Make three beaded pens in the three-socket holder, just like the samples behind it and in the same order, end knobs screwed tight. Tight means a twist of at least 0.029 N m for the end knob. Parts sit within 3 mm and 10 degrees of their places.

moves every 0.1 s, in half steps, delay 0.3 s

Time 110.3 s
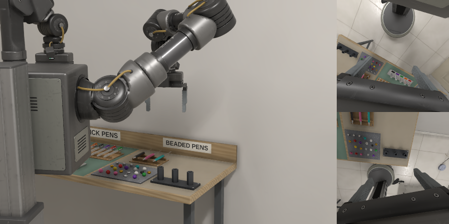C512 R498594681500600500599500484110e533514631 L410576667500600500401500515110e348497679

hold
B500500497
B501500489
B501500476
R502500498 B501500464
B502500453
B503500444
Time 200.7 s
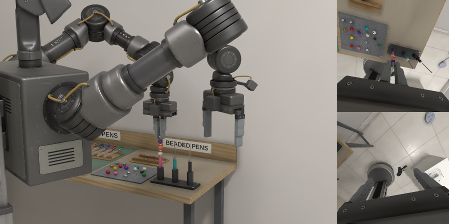C512 R535594586500600500559500419110e525514526 L492621694500600500583500444011e438522710

L500500500500628500500e500500500
L498500500500628498500
L498500502500628498500e498504506
L500500500500630500500e500504502
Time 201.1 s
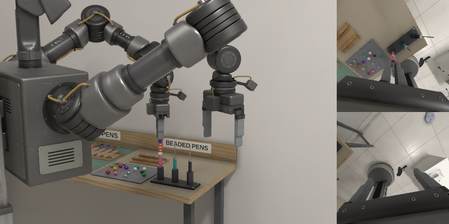C512 R535594586500600500559500419110e525514526 L492621694500600500509500400011e438522710

L500500500500628500500e502504502
L500500500500628500500e502498498
L500500500500628500500e500498498
L500500500500628500500
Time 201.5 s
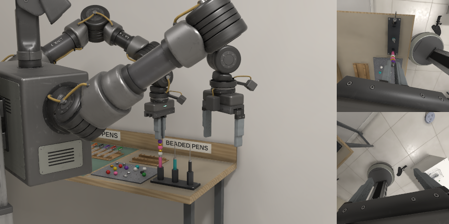C512 R535594586500600500559500419110e525514526 L492621694500600500422500437011e438523710

L500500500500624500500
L498500500500608500500
L498500500500582500500
L498500500500548500500
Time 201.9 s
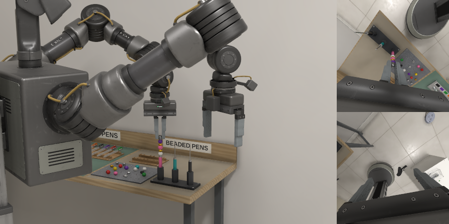C512 R535594586500600500559500419110e525514526 L492621694500600500400500509011e438522709

L500500500
hold
hold
L500500500500500500510
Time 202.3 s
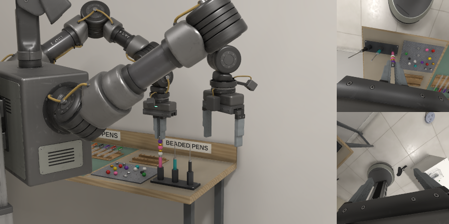C512 R535594586500600500559500419110e525514526 L492621694500600500416500555011e438519706

L500500500500500500508
hold
hold
L498500500500498500500
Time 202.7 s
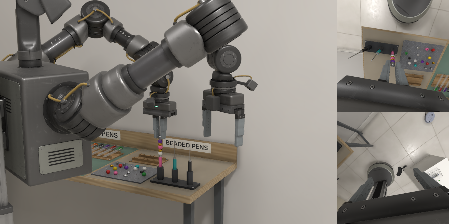C512 R535594586500600500559500419110e525514526 L492621694500600500416500555021e438519706

L498500500500478500500
L500500500500450500500
L500500500500416500500
L500500500500392500500
L500500500500376500500
